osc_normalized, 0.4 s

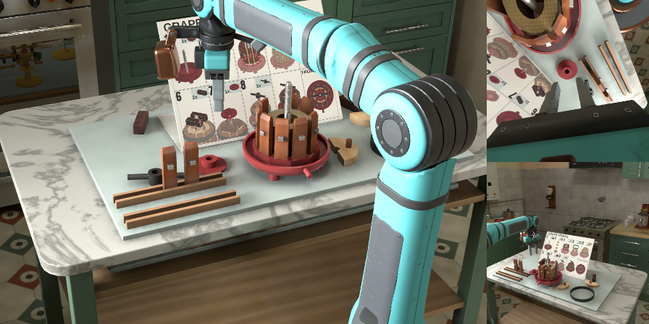R 565 -20 173, 0 -1 -100, -81 59 0, 32. Camera -651 798 914, 69 -50 -52, -58 -81 1

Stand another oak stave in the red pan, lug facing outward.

[-0.067, 0.464, -0.071, -0.001, -0.010, 0.408, 0.42]
